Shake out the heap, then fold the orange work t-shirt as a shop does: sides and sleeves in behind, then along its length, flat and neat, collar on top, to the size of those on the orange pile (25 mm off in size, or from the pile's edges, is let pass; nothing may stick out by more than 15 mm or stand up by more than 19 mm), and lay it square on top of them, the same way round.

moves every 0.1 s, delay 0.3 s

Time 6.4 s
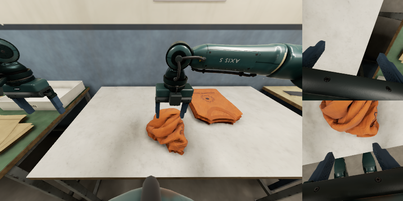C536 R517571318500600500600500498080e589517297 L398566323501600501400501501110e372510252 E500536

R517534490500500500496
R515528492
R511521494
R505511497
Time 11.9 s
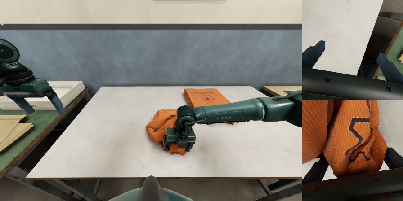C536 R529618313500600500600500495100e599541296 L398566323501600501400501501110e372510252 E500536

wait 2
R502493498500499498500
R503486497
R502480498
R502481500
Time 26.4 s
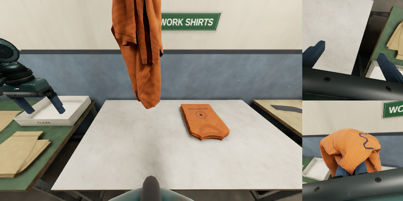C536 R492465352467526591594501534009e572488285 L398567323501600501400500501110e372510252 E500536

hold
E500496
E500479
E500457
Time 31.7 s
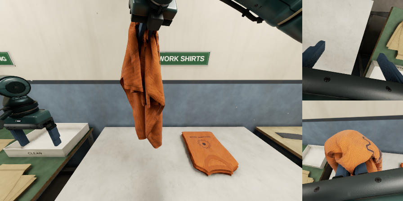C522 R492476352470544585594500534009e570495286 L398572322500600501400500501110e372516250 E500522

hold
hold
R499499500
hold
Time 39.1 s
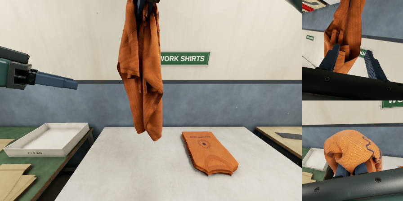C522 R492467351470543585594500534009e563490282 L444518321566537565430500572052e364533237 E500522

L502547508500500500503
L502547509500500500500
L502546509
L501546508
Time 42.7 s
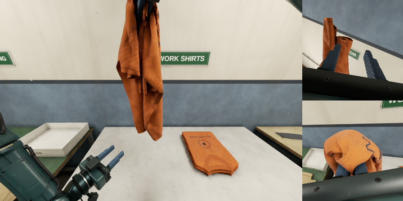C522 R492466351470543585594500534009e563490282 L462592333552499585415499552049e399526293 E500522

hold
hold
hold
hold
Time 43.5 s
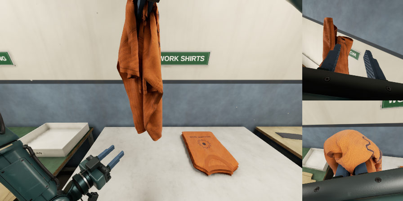C522 R492466351470543585594500534009e563490282 L462592333552499585415499552049e399526293 E500522

hold
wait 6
L498498501
L495493503501501499500
L491488505503501498500
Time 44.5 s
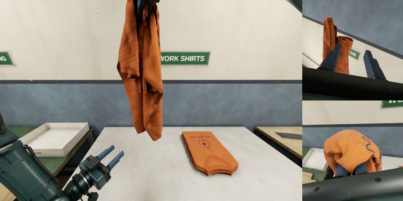C522 R492466351470543585594500534009e563490282 L462592333552499585415499552049e399526293 E500522

L487484507504502497500
L483480507505502496500
L480475506506503496500e478489476
L477473505506504496500e475489471
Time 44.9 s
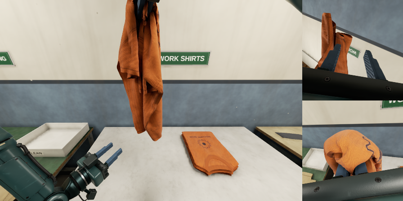C522 R492466351470543585594500534009e563490282 L460588334553495585415499553049e397524291 E500522

L474472503506504496500e474490467
L472472501506505496500e475492464
L471473498506505496500e473496460
L471476495505506497500e473501457
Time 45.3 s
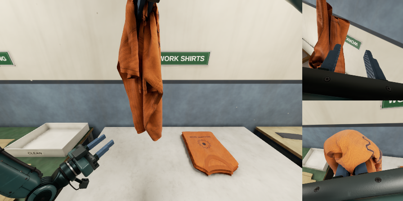C522 R492467351470543585594500534009e563490282 L451578337557486581418499557049e389520282 E500522

L472480492505506497500e473507455
L473486490504506498500e475514455
L476492488502506498500e476521454
R500499499501500500500 L480498488501506498500e479527458
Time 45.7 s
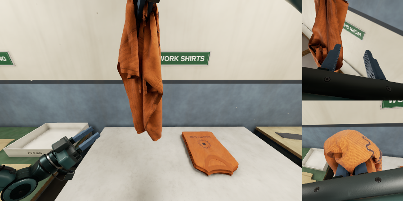C522 R492467351470543585594500534009e563490282 L439568336562477575423498564049e378518266 E500522

L485504489500507498500e482534463
L491511492499507499500e486540470
L498516495498507500500e489543474
L504520498498507500500e493548482
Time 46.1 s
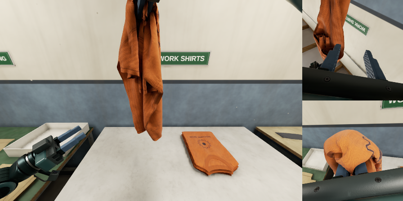C522 R492466351470542586594500534009e563490282 L429565331568473569429499570049e368525248 E500522

R500500500 L511521501497507500500
Re500500500 L517522505497507501500e501545498
L522522508497507502500e504543506
L528520511498507502500
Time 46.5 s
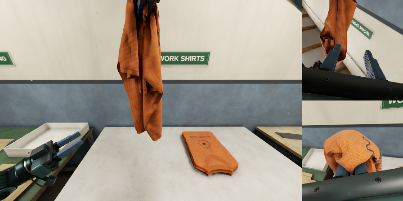C522 R492466351470542586594500533009e563490282 L429572329574474562436501577049e363543237 E500522

L531518513497506503500
L531514514498506503500
L532511514499506503500
L531509513499505503500
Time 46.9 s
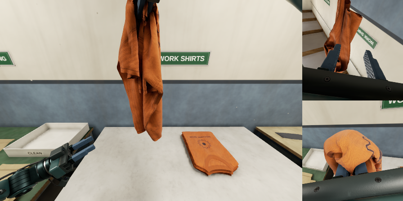C522 R492466351470542586594500533009e563490282 L439581333580478556444503583049e364562239 E500522

L529506512500504504500
L526504511500503504500
L522502509500503503500
L518501507500502502500
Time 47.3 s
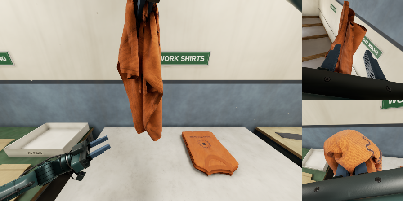C522 R492466351470542586594500533009e563490282 L452585339585482550450503587049e369575247 E500522

L512500505
L507500503500501501500
hold
hold
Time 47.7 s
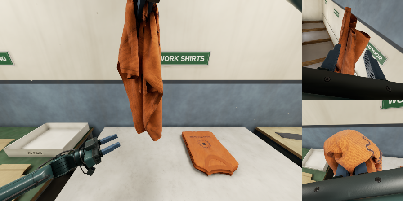C522 R492466351470542586594500533009e563490282 L460586342587486546453501588049e373579254 E500522

hold
L512498506500500500495
L525496513501499500493
L532494517
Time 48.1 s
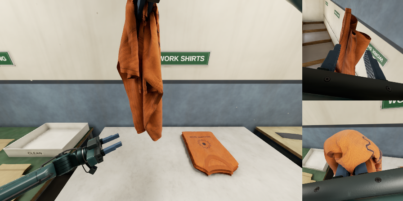C522 R492466351470542586594500533009e563490282 L462586343588486546454500589049e374579256 E500522

L530495515
L519496509
L507499503
hold
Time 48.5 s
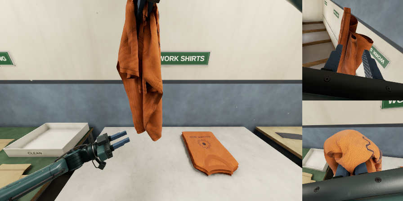C522 R492466351470542586594500533009e563490282 L471584348588486546453500588042e378583261 E500522

hold
hold
hold
hold
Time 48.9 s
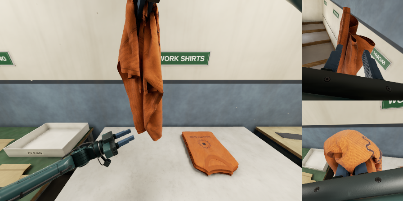C522 R492466351470542586594500533009e563490282 L475584349588486546453500588042e381584265 E500522

hold
hold
hold
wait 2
L511498506500500500497
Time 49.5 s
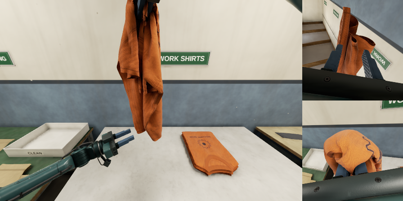C522 R492466351470542586594500533009e563490282 L475584349587486546453500588042e380584265 E500522

L522497512
L528496515499501501497
L525496514
L516497509
hold
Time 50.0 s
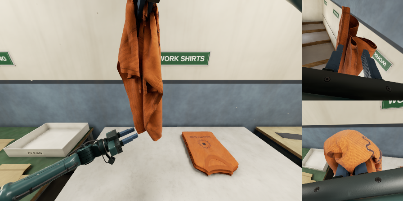C522 R492466351470542586594500533009e563490282 L480583353588486546453500588036e383585269 E500522

hold
hold
hold
L500500500500500500484
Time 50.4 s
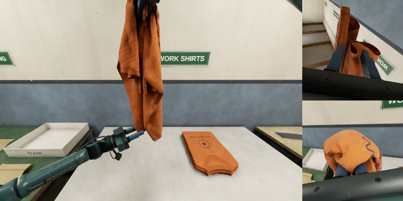C522 R492466351470542586594500533009e563490282 L486582356588487546454500589036e388585275 E500522

hold
hold
hold
L500500500500500500490
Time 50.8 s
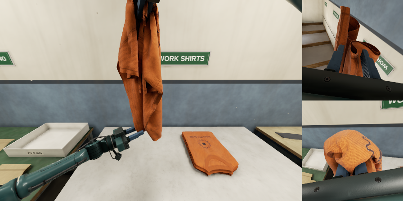C522 R492466351470542586594500533009e563490282 L486582356588487546454500589031e388585275 E500522

L500500500500500500490
L500500500500500500494
L500500500500500500495
L500500500500500500495
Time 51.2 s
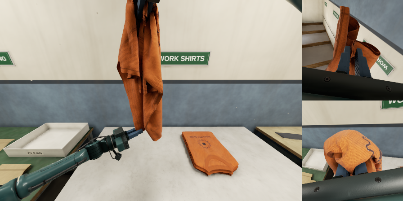C522 R492466351470542586594500533009e563490282 L486582356588487546454500589010e388585275 E500522

hold
hold
hold
hold
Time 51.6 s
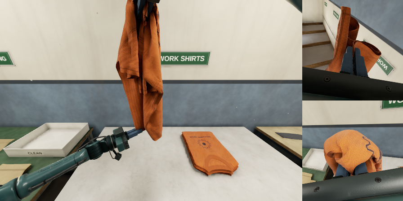C522 R492466351470542586594500533009e563490282 L486582356588487546454500589003e388585275 E500522

hold
hold
hold
hold
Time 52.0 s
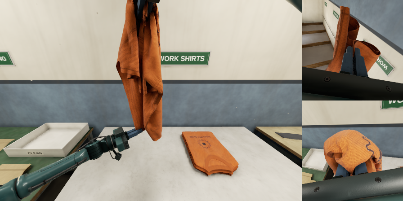C522 R492466351470542586594500533009e563490282 L486582356588487546454500589003e388585275 E500522

hold
hold
hold
hold
hold
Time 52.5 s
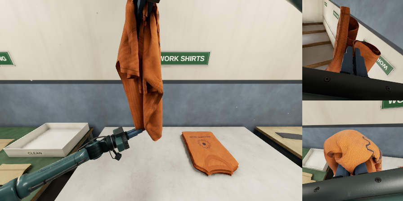C522 R492466351470542586594500533009e563490282 L486582356588487546454500589003e388585275 E500522

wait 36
R507501500 L493497499503500502500
R514503499 L485494499506500505500
R522506498 L476489499510499509500
R527508497 L471487499513499512500
R529510497 L469484498514500513500
R529511496499500500500 L470484498514500513500
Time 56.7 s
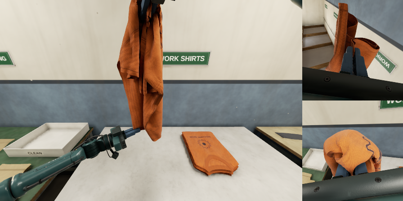C522 R496467351470542586594500533009e566490282 L482581355588488545454493589003e386583274 E500522

R527512496 L471483499514500513500
R526513497 L472482499514499513500
R525514497 L474481499514499513500
R525515497 L476481499514500513500
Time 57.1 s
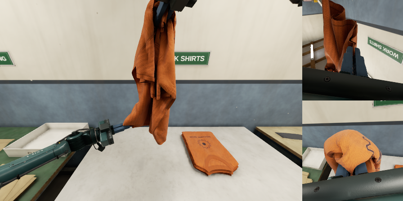C522 R507472349470542585594500533009e578494282 L469574355589496544457467584003e378573270 E500522

R523516496 L478480500515500513500
R522516496 L480479500514500513500
R520516496 L483479499514500512500
R520517496499500499500 L486478498514502512500
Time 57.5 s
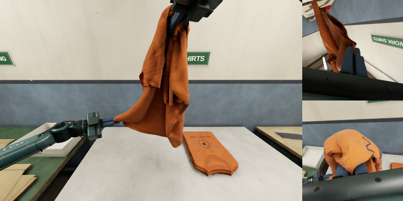C522 R518478348470542586594500533009e589499280 L459566354589504545465443575003e372564265 E500522

R520520496 L487477499514503512500
R520521495498500499500 L486475500514503513500
R520523495e522515489 L487474499514503513500
R520524495e522515488 L487472499514504512500
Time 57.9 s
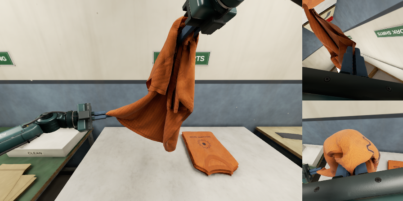C522 R526485346470543585594500533009e599505278 L452557354589510545478424561003e370558262 E500522

R519525495499500500500 L488471499514504512500
R518526495 L490471499514504512500
R517528496498500500500 L491471499514504513500
R515528496 L492470499514504513500
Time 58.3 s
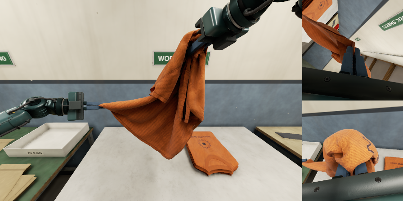C522 R535495344470544585594500533009e608511274 L446546354588517543495411545003e369553262 E500522

R512528496499500499500 L493470499514503512500
R510529497499500499500 L493471500514503512500
R507529498 L495470500514504513500
R504529498498500500500 L497470500514504512500
